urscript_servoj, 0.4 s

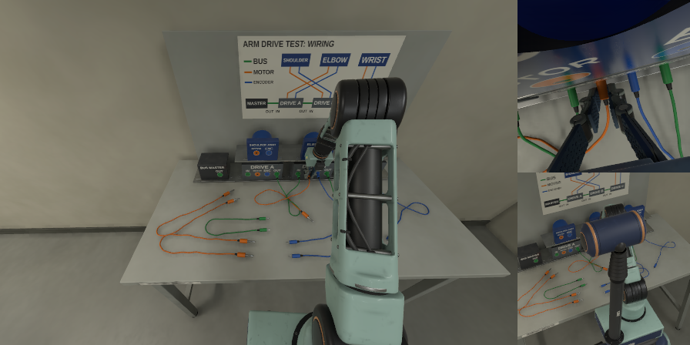R joints 2 42 -9 91 19 30 -27, 659 -77 61, 32 2 -95, 6 -100 0, 14. Torso joints 321. Base. Camera 3 139 664, 74 3 -67, 4 -100 0
servoj([0.0414, 0.7395, -0.1548, 1.5866, 0.3380, 0.5243, -0.4697])
rq_move(228)
set_torso([0.321])
set_base([0.000, 0.000, 0.0000])

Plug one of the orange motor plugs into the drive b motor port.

servoj([0.0489, 0.7361, -0.1466, 1.5934, 0.3392, 0.5178, -0.4838])
rq_move(210)
set_base([0.000, 0.000, -0.0002])
